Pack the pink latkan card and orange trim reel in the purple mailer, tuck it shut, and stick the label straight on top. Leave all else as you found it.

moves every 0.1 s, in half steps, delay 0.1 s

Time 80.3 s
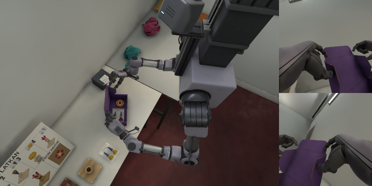C560 R473765410446535423454412492034t516513624i523580626m505543574r489540566l473537560e586751450 L474765357444537575546588491032t516486624i523420625m505457575r489460566l473462559e585748298

R496508511462500489500 L496506491538500490500t500500501
R495508509467500485500 L495506493533500487500
R494508503479500476500 L493506496522500478500
R492506498489500468500 L493506500514500469500
R492504498496502463500 L492506502506500462500
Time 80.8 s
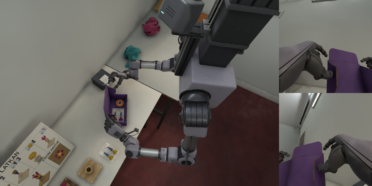C560 R472766413449518416444419517033t515513624i523580626m505543574r489540566l473537560e583751450 L473766355447519582555582516032t515486625i523420625m505457575r489460566l473462559e582749299

R491504499499502462500 L492506502502498462500t501501500
R491502499502502464500 L492502502498498464500
R491502499504502465500 L492500502499498467500t501502500
R490500497508500470500 L489498503494500471500t501502500
R490498494513496473500t501499500 L488496505486504473500
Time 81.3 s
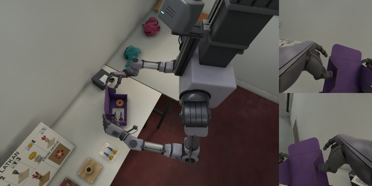C560 R470768412456532416422440518033t515514624i523580626m505543574r489540566l473537560e588752446 L471768355455533583578560518033t515486624i523420625m505457575r489460566l473462559e588749303

R489494491520492477500 L489494507479506476500t501501500
R492494490526488480500 L490496508475510479500
R494496490527482486500 L494496510474516485500
R495496488524476495500 L496496511478522494500
R499496486521472503500 L497494512479526504500
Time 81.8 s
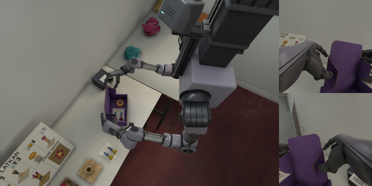C560 R469768410472553420411454501034t515513624i523580626m505543574r489540566l473537560e584753439 L470768357471554579589546502034t515487624i523420625m505457575r489460566l473462559e586751315

R502496485521468508500 L502496513482530508500
R504496486519466511500 L504496514482530510500t501499500
R508498486514468515500 L508500514486530515500
R517502487508470521500 L517502515491530520500
R523506488503472523500t501501500 L523506511498530524500
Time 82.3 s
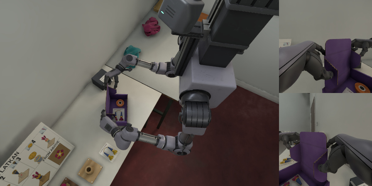C560 R470768407488565425419450469034t515513624i523580626m505543574r489540566l473537560e574752441 L471768360485565575582550472034t515488624i523420625m505457575r489460566l473462559e578752311

R528510491498472527500 L529510510501528526500t501498500
R533514496493476528500 L534514506506522529500
R538518499489482531500 L538520502510518531500
R541524501488484532500t501501500 L540524498510518534500t501499500
R539526500490484533500 L538526499510518534500
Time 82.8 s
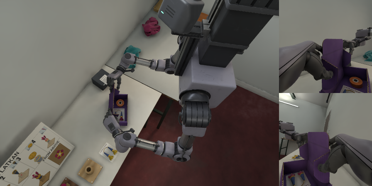C560 R477770405490561421442432455034t515513624i523580626m505543574r489540566l473537560e574751448 L478770362487561578559568457033t515486624i524420625m505457575r489460566l473462559e577750302

R534530501491482534500 L532528500509518536500i500502500
R532532500493482535500 L532532500508518535500
R531534499493482535500i500498499 L528532500505518535500
R526534499496482535500t500501500 L525534501503518534500
R523536500499480534500 L523536500500518535500
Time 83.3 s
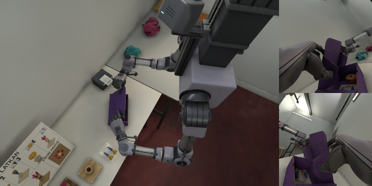C560 R486777405485551415472416454034t516513624i524581626m505543574r489540566l473537560e573750451 L487777362482551584529585455033t516486624i523420625m505457575r489460566l473462559e575749298

R519532499504484533500i500497500 L521532500495516532500t499500500
R515522502512490530500 L516522500487510530500
R512514503521496528500t499501500 L513516498479504527500
R511506504526502527500 L510508494473498526500i500501501
R509504505529504526500i500497500 L507504495470496524500
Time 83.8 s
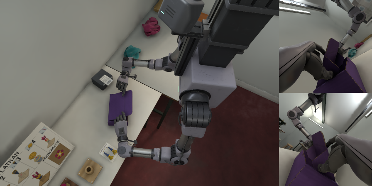C560 R490784406480552417502415447034t516513624i524580625m505543574r489540566l473537560e570750451 L491784362477551583500585447034t516487624i523420625m505457575r489460566l473462559e573750299

R509504505530504524500 L509502496468496523500
R507504504534504522500t500502501 L508504498466496522500
R508504502535502520500t500500501 L509504496467498520500i500502499
R508504502535502520500t500499500 L508504498466500519500i500503499
R508506502533500519500 L508506498464500518500
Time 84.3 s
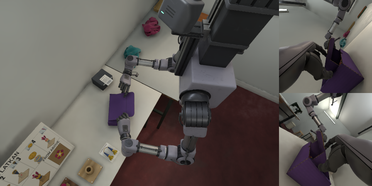C560 R492785407465566434516435426033t515514625i523579625m505543574r489540566l473537560e579751450 L493785360463566565486565426033t515486624i523420626m505457575r489460566l473462559e582749299

R508510502535498516500i500498501 L507510500465502517500
R507516500536494514500 L507516500464504514500
R505518499533492510500 L504518500466506510500
R504516500528494507500 L504516500471506506500i500500501
R503510502520496505500 L504510500479506504500i500500501
